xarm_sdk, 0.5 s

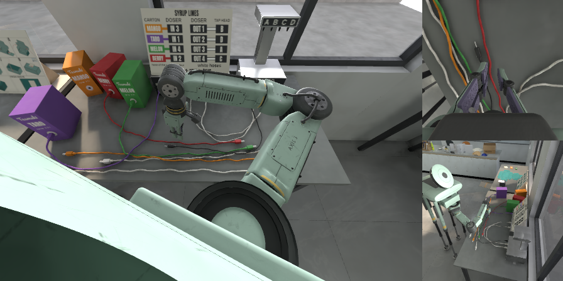R 484 292 74, -1 14 -99, 99 13 1, 20. Base. Head 24 57. Camera 220 29 548, 50 22 -84, 41 -91 0
arm.set_servo_cartesian([483.6, 291.8, 74.2, 179.6, -7.9, 97.3])
arm.set_gripper_position(142)
base.move(0.0, 0.0, 0.0)
head.move(24.0, 56.9)

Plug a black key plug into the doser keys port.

arm.set_servo_cartesian([445.7, 313.2, 61.8, 180.1, -8.0, 108.6])
head.move(24.1, 56.8)
